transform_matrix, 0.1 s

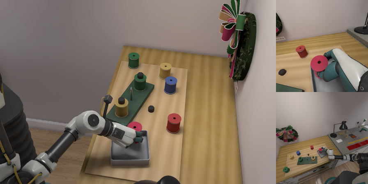R 418 -421 966, 67 13 -73, 19 -98 0, 21, tips 15 28 124, 23 64 125, 7 64 125, -10 41 61, -22 40 55. Base. Camera -198 -976 1945, 55 49 -67, 69 -73 3
matrix: 0.720 0.187 0.668 0.418 0.135 -0.982 0.130 -0.421 0.681 -0.003 -0.733 0.966; gripper: 0.021; thumb: 0.015 0.028 0.124; index: 0.023 0.064 0.125; middle: 0.007 0.064 0.125; ring: -0.010 0.041 0.061; little: -0.022 0.040 0.055
base: 0.000 0.000 0.000

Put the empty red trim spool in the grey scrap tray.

matrix: 0.719 0.188 0.669 0.418 0.137 -0.982 0.129 -0.423 0.681 -0.001 -0.732 0.938; gripper: 0.006; thumb: 0.014 0.031 0.124; index: 0.024 0.062 0.124; middle: 0.007 0.061 0.124; little: -0.021 0.040 0.055
